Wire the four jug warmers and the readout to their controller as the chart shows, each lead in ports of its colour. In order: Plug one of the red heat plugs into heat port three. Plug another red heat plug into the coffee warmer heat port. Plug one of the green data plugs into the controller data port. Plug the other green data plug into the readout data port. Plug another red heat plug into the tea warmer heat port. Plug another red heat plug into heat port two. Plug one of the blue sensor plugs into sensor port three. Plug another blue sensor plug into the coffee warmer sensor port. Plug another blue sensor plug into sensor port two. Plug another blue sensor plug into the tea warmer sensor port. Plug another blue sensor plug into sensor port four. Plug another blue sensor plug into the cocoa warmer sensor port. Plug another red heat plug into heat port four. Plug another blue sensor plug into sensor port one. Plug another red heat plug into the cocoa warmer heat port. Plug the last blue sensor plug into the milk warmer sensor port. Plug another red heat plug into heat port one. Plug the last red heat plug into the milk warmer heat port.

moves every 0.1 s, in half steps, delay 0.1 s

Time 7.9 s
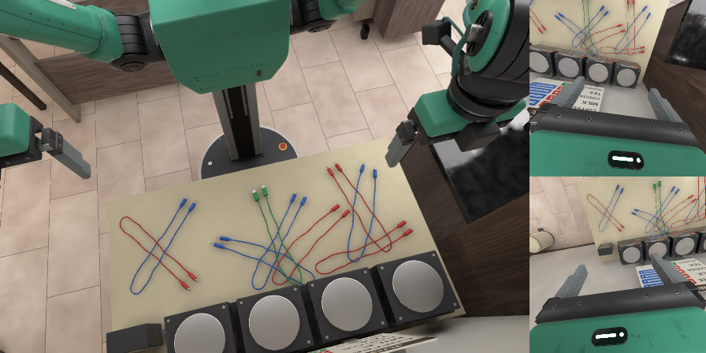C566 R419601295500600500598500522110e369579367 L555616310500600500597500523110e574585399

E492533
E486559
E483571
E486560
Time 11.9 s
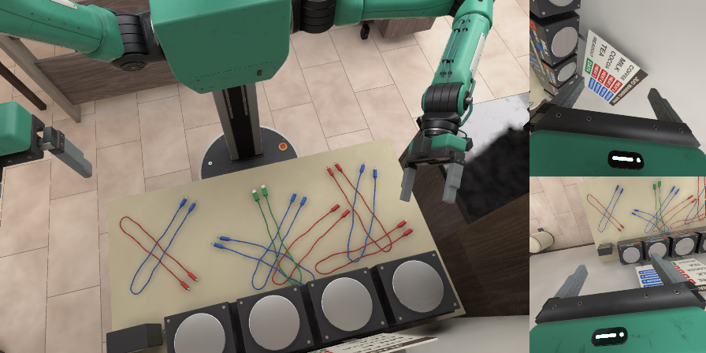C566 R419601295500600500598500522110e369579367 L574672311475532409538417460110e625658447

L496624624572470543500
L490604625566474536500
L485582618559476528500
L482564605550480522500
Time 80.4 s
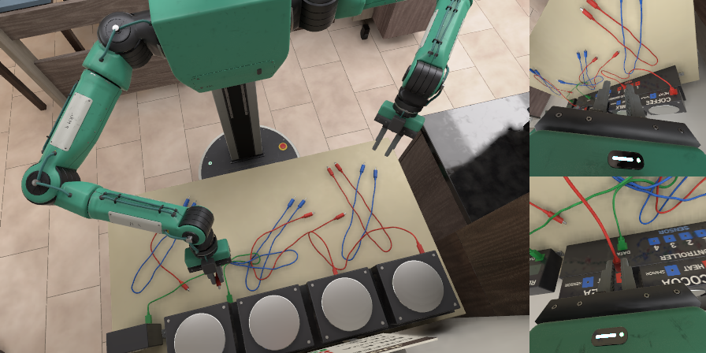C566 R455741278511587452597500523011e360685331 L570713362473587458584501446026e622657470

hold
hold
R498500502
hold
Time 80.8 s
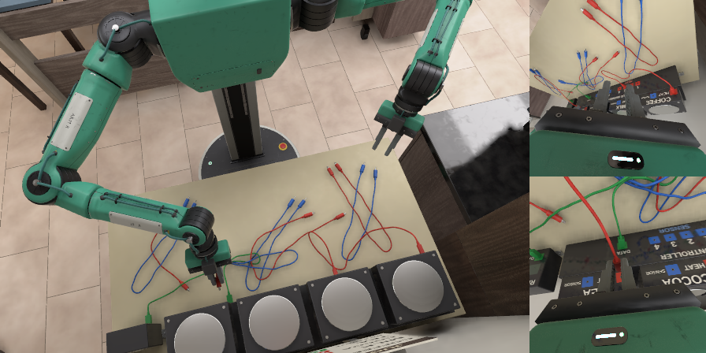C566 R455741278511586451597500523011e360686331 L570713362473587458584501446026e622657470

R498500498
R503500478e514494491
R509500461498502500500
R507500461
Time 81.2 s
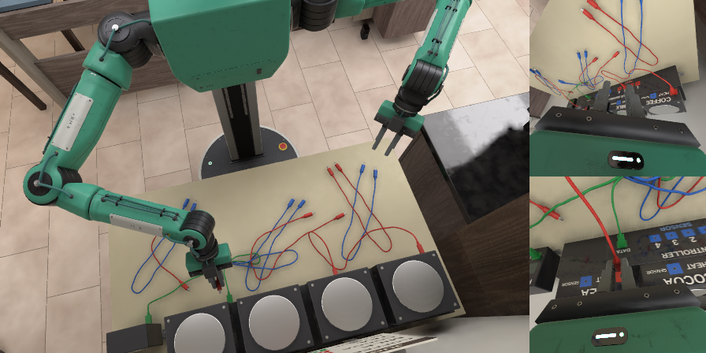C566 R456742274511586451597500522011e361685330 L570713362473587458584501446026e622657470

R506500473
R503498480
R502498482
R500500482
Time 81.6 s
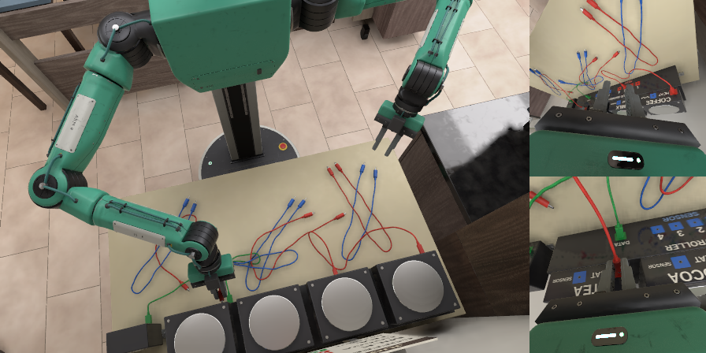C566 R458742268511586451598500522011e365685328 L570713362473587458584501446026e622657470

R501500480
R501500480
hold
hold
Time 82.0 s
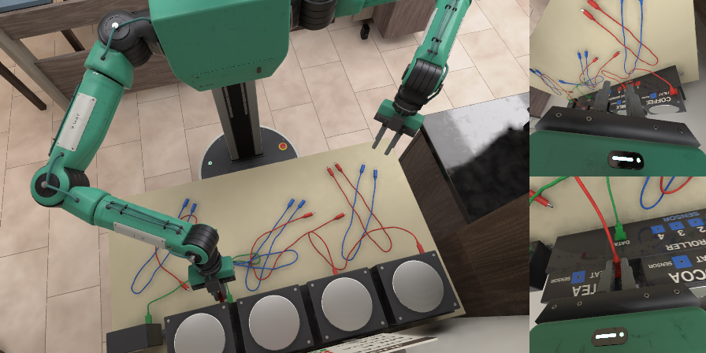C566 R458742268511587452598500522012e366685328 L570712363473587458584500446026e622657470

hold
R499496487498500500500
R498496489502500500500
R500496492502500500500
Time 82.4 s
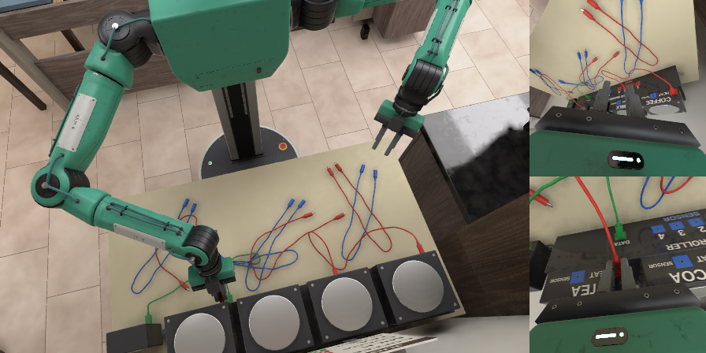C566 R458742267510588453598500522012e366685328 L570713362473587458584501446026e622657470

R499496494502502498500
R499496494504502499500
R499496496506500501500
R498496498504500501500
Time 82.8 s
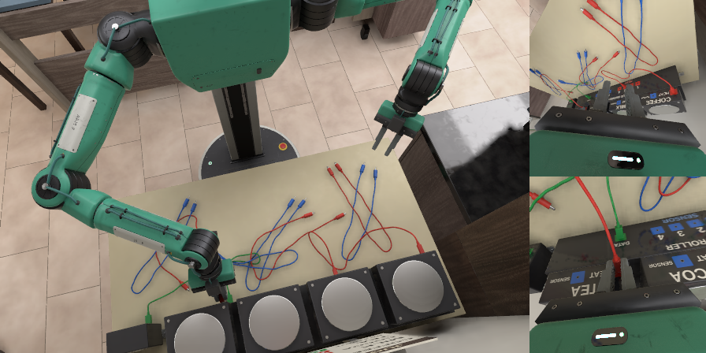C566 R458742267509590458598500521011e367685327 L570713362473587458584501446026e622657470

R498498500504500501500
hold
R498498500
hold
